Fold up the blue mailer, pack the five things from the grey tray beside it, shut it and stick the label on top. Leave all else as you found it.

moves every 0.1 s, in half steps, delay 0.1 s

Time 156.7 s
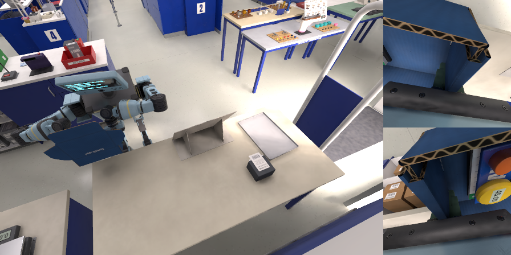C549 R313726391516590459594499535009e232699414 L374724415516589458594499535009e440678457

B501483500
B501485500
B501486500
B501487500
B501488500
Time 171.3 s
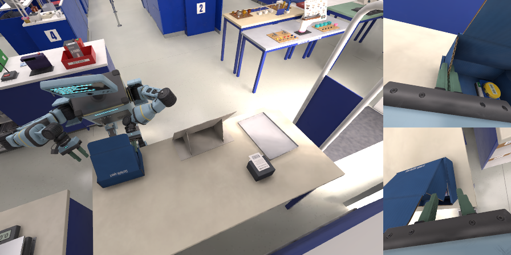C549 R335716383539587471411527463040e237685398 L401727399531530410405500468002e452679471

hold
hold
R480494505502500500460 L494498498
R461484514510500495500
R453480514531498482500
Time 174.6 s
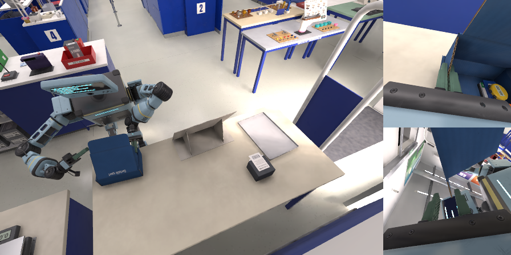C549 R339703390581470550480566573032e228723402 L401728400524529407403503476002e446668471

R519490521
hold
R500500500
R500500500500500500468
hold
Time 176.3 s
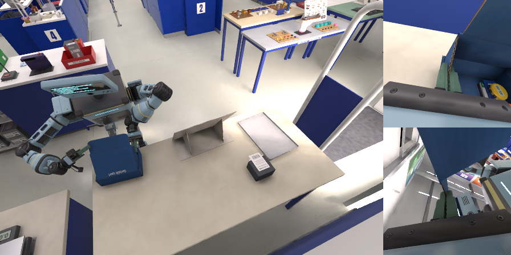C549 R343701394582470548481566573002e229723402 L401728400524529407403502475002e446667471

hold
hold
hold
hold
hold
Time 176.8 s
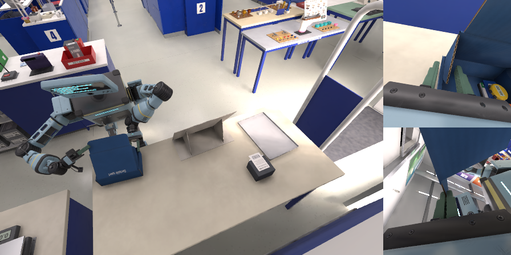C549 R343701394583470548482566573002e229723402 L401728400523529407403502476034e446667471

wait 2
L500498502502500500500
L495488518514500503500e519496525
L492478538528502507500e535494550
L495470550540506506500e544492572
L499466552546510506466e546496580
L514468541544522500500e547502592
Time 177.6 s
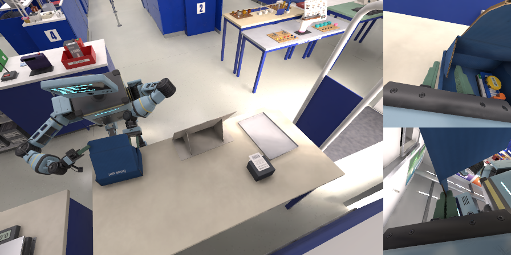C549 R343701394583470548482566573002e229723402 L400724407520546414402503479034e452666481

L531474526536534494500
L541478516532538492500e541516588
L543478512530540492500e535536564
L543478512528540493500e528544543
L543482512528536491500e523544523
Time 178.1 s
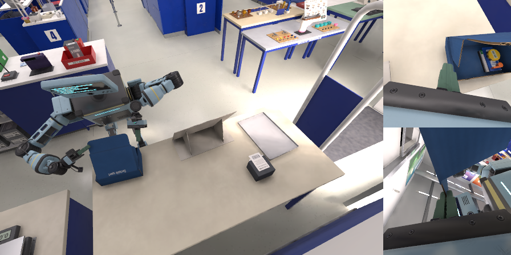C549 R343701394583470548482566573002e229723402 L407717414500573431401509510000e463670504

L537484512524532493500e516538509
R500504504490500497500 L520492507514522495500e508522502
R498510508476500493500 L508498502506508498500
R497516512459500490500
R497520512447500487500e506490494 L500500500
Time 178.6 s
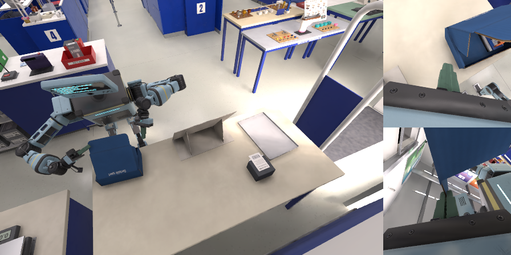C549 R342702395582472550484572567002e229723402 L414713417489583446407510534000e466678507

R499524510439500485500
R499528510433500485500
R499532510429500484500
R498536508427502482500
R498536504427502482500
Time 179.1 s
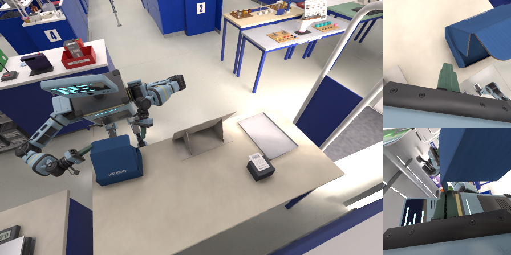C549 R342709398579493561495598518002e231721400 L414713417489583446406510534000e466678507

R500536500427500484500
R500538498427500484500
R500538496427500482500e488490505
R502538496429500484500
R502538494431500484500 L498500498500502498500
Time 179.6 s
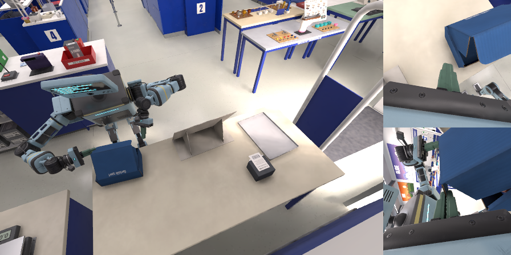C549 R342719398580520556512587452002e229720401 L414713417489583446406510534000e466678507

R500538496435500483500 L483498487506514494500e492500464
R500540500441500485500 L465496474515530487500e484500431
R500538500451500489500 L448498461523544481500e465486402
R498536502459500490500 L440498455527550477500
R498532506468500492500 L438500457527554475500
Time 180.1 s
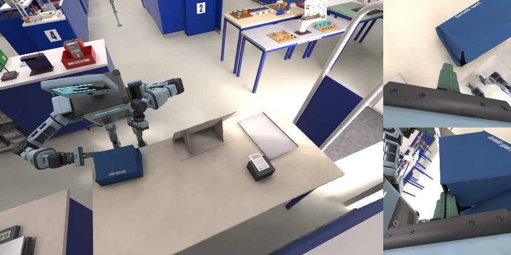C549 R342729398584536540521545413002e225721404 L408713412487589457416513553000e463677493

R498530506476500493500 L436506461527554477500
R498526504482500495500 L426520464525548481500
R498520504486500497500 L416532464523542485500
R498516504 L414540468523540485500
R498514504496500498500 L421542476521536487500e412504426
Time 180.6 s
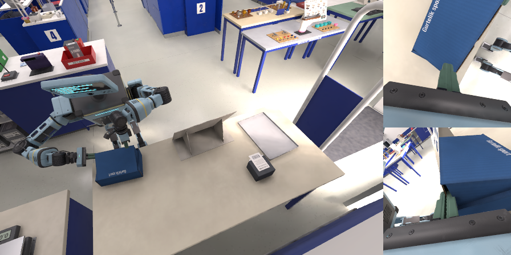C549 R342737399586540531523524406002e222722407 L388716401492599486453508588000e443673465

L439534483516528491500e429504448
L459522488510520493500e450510465
L480512493506510496500
L492504496
hold
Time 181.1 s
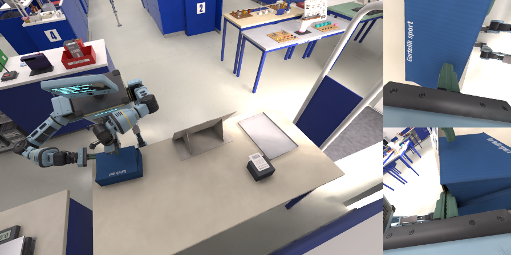C549 R341738399587540531523523405002e221723407 L374724396499600502475498597000e426675451

hold
L504510498498502500500
L504518496496506498500
L502520498
R500500502500500500514 L500514502
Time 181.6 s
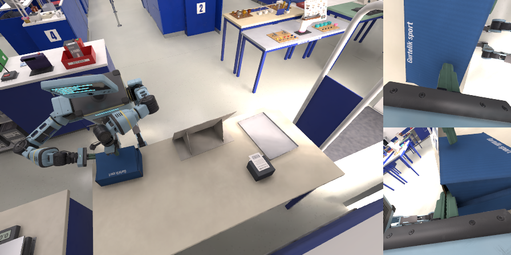C549 R341738399587540531523523405002e221723407 L374726395499600500477499597000e427676451

R500500502500500500508 L500508502
R496500502 L500506502
R480496499 L500506502
R460492496500500500510 L500506502
R444478497 L500508502
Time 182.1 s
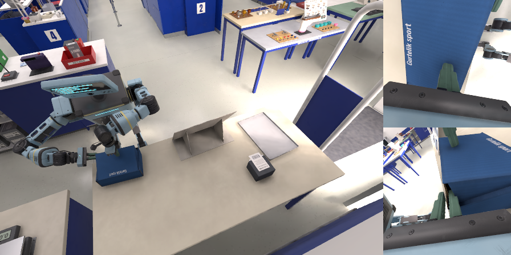C549 R340738400586540531523523405010e220722408 L374728396499600500477500597000e427676451

R438466501 L500512502
R438456503 L500518504
R444454507 L500522506
R454460508 L500530506
R466470506 L500536508
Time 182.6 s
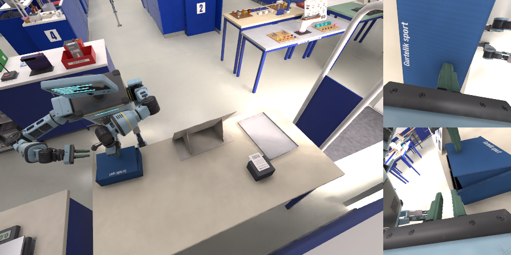C549 R324729400587540530522523405020e208715418 L374731397499600500477500597000e428678451

R484484501 L500538506
R496496500 L500536504
L500530502
R500500500 L502526500
L502516500
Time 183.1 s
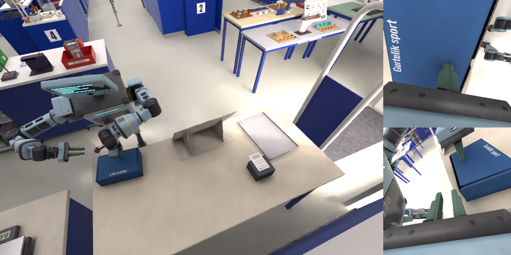C549 R319725401587540530523523405020e205711421 L374739398500600500477500597000e429682450

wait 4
R502502498
hold
hold
hold
L502470498492502500500
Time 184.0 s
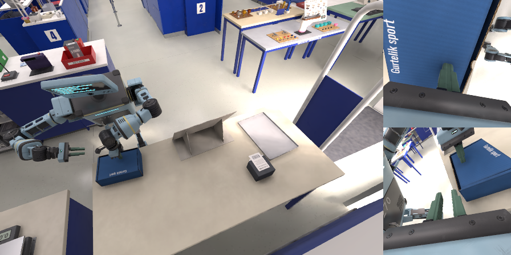C549 R319725400587540530523523405020e205712421 L374741398499600500477500597000e430682450

L506432496482504501536e515460523
L528402495472504503500e536446544
L556398495468506504500e557454561
L588412495466506504500e576474576
L610434496468506504500e587496586
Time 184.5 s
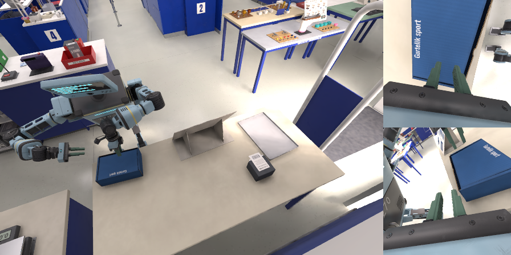C549 R319725400587540530523523405020e205711421 L380722397498598481480518596034e437673459

L618442500468506504500e587510594
L620444500470506504500e577516594
L618446500470506504500e565522591
L618444500468506502500e557526591
L620446500470506502500e546530582
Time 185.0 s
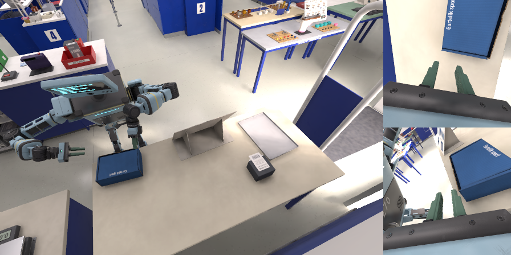C549 R319725400587540530523523405020e205712421 L411706398493588453485546588036e458675484

L620444500470506504500e538530578
L618446500470506504500
L618444502468506504500
L616444502470506504500
L612446500472504503500
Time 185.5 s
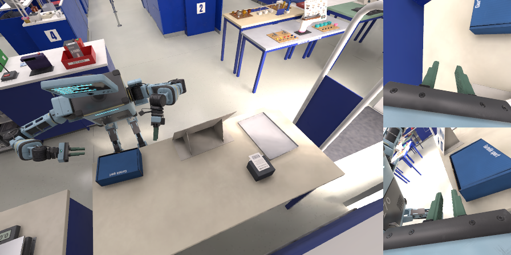C549 R319725400587540530523523405020e205712421 L444690399487570430488569571036e468684505

L592456499476504501500
L568468500480502501500
L536482500
hold
L500500500500500500500
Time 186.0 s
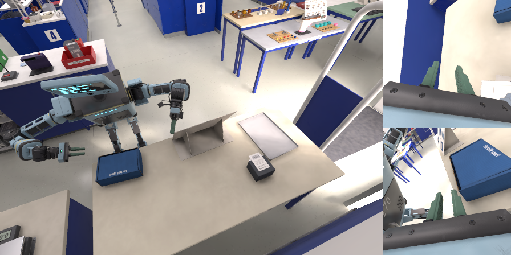C549 R319725400587540530523523405020e205712421 L466680400484555418489582556036e470688511

hold
L500500500
hold
hold
L498500500
hold
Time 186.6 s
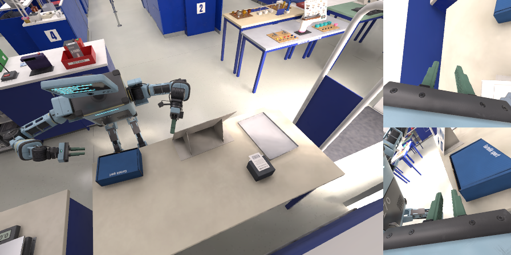C549 R319725400587540530523523405020e205712421 L465680400484555418489582556036e470688511

L498500498
hold
hold
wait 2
B501503501
B503506501
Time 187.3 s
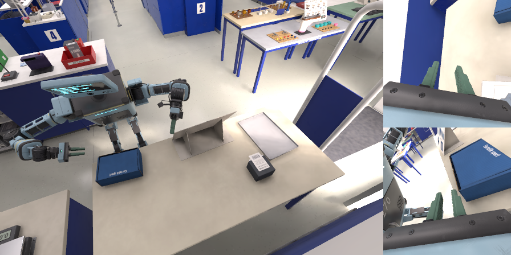C549 R319725400587540530523523405020e205712421 L465680400484555418489582556036e470688511

B504510502
B505513502
B506516503
B507518504
B508521505
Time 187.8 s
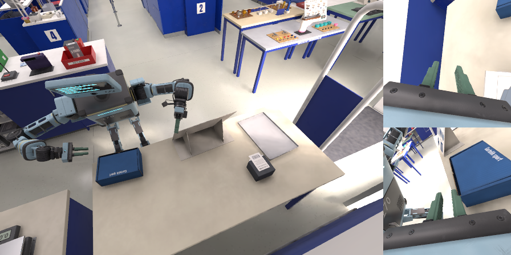C549 R326725401586540531523523405020e212712420 L472680401485555418488582556036e476688512

B509524505
B510526505
B511528506
B512531506
B513533506
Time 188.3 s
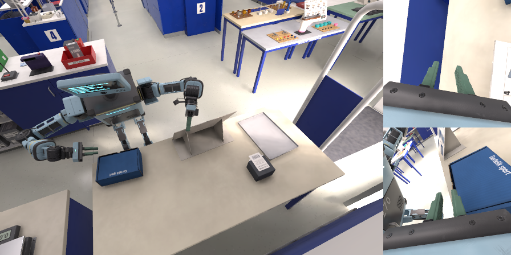C549 R343725401586540533525523406020e228712419 L488680404487555417487582556036e490688515

B513534507
B514535508
B514537508
B515538507
B515539507
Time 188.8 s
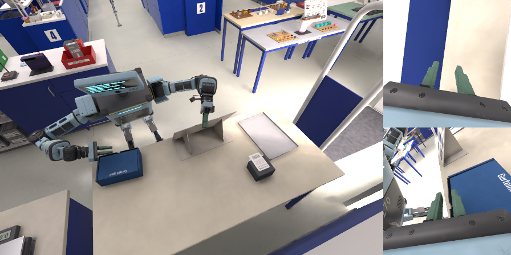C549 R366725402585540535528523407020e251712417 L512680409489555417486582556036e510688521

B515539508
B515539508
B515539508
B515539508
B515539508
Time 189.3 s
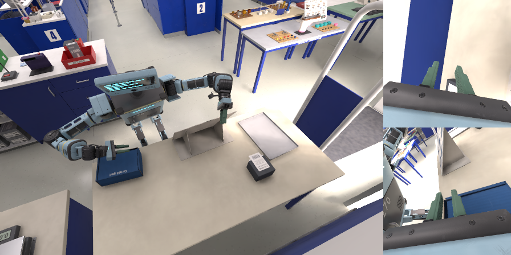C549 R392725405584540537531523408020e277712416 L538680416491555417484582555036e533688527

B515538508
B514537508
L500500500 B513535507
B513533507
B512532506
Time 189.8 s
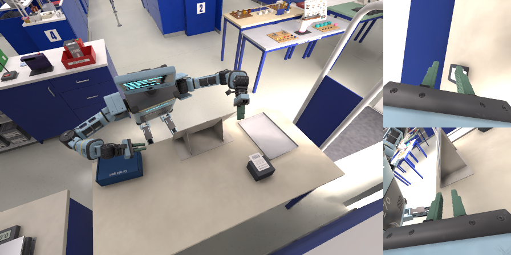C549 R418725407583540540533523409020e302712415 L562680423494555416483582555036e554688534

B512530506
B511528506
B510525505
B508522504
R498500500 B507520504
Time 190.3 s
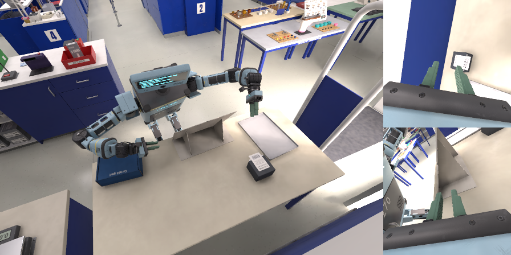C549 R437725410582540542535523409020e321712415 L582680429495555416481582554036e571688540

B507517504
B506514503
B505511502
B503508502
B502505501
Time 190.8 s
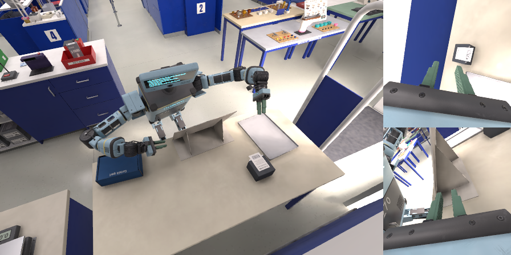C549 R448725412581540543536523410020e331712415 L592680432496555416481582554036e580688543

hold
hold
hold
hold
hold
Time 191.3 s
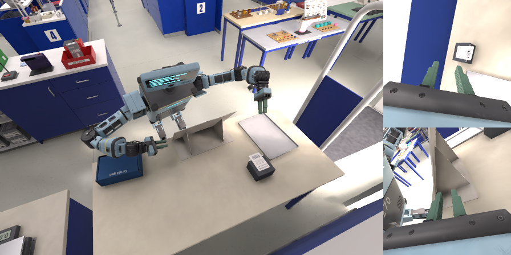C549 R449725412581540543537523410020e333712416 L593680433497555416481582554036e581688543

L497522480
L494546460500498500500
L493570442
L491582436500498500500
L489592438500496500500
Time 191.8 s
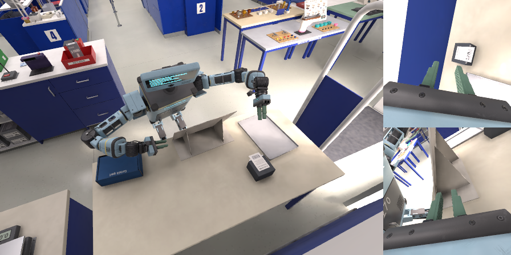C549 R449725412581540543537523410020e333712415 L593689425497555416480582554036e582691540

L489598446e501524474
L490604458
L490606470
L491604480
L493596486
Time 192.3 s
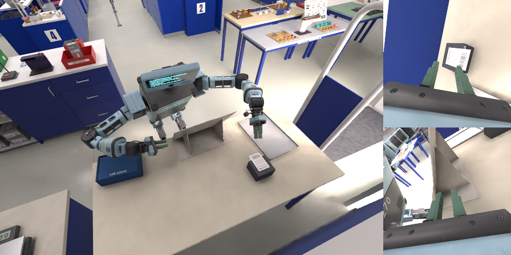C549 R449725412581540543537523410020e333712415 L590716412499555417479582554036e582699532

L493576490
L496552494e500514496
L498526498e500502498
hold
hold
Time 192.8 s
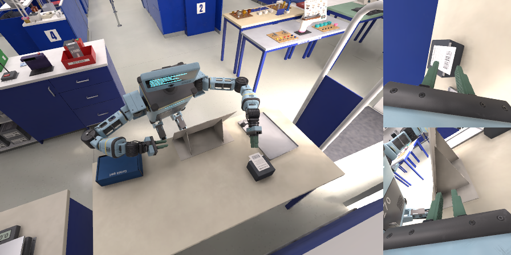C549 R449725412581540543537523410020e333712415 L589734409499555416479582554036e582704531

hold
hold
L499518488
L501536474
L502534462
L502518460
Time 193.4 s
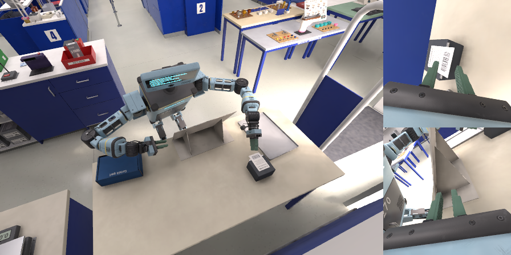C549 R449725412581540543537523410020e333712416 L590738406499555417479581554036e582706528

L501506474
hold
hold
L500500500498500500464
L500500500
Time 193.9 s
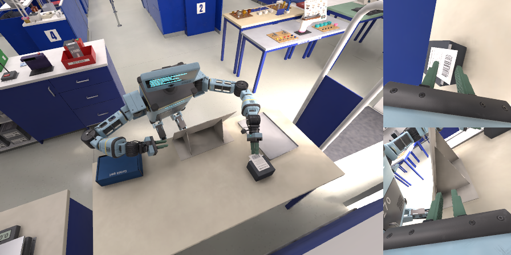C549 R449725412581540543537523410020e333712416 L590740401499555416479582554036e581707523

hold
hold
hold
hold
hold
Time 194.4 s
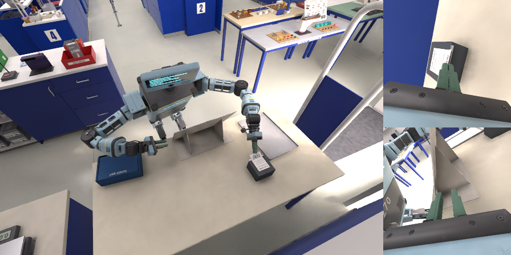C549 R449725412581540543537523410020e333712416 L590738402500553415480583552000e581707524

L502516496504498502500
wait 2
L502492504
L503466514
L501424528
L500396538
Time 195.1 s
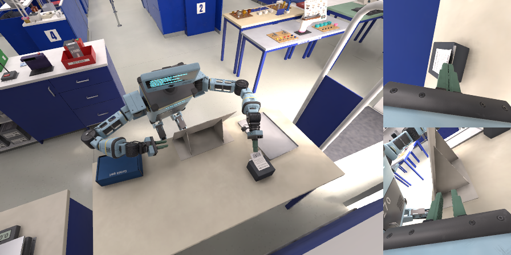C549 R449725412581540543537523410020e333712415 L590733403500554416479582553000e581706525

L500388538e503452528
L502388536
L506386540
L508386544
L510388546
